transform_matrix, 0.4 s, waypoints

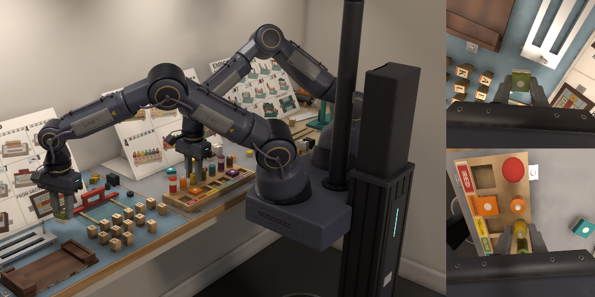R 349 217 53, 0 -1 -100, 100 0 0, 29. L 425 636 69, 0 0 -100, 95 30 0, 31. Base. Camera -777 1362 840, 61 -69 -40, -75 -66 1
right matrix: 0.003 1.000 0.001 0.349 1.000 -0.003 -0.005 0.217 -0.005 0.001 -1.000 0.053; gripper: 0.029
left matrix: -0.303 0.953 0.000 0.425 0.953 0.303 0.003 0.636 0.003 0.001 -1.000 0.069; gripper: 0.031
base: 0.000 0.000 0.000

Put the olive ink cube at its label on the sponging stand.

right matrix: 0.012 1.000 -0.002 0.349 1.000 -0.012 -0.004 0.217 -0.004 -0.001 -1.000 0.054
left matrix: -0.293 0.956 -0.005 0.405 0.956 0.293 -0.008 0.567 -0.006 -0.007 -1.000 0.121; gripper: 0.000
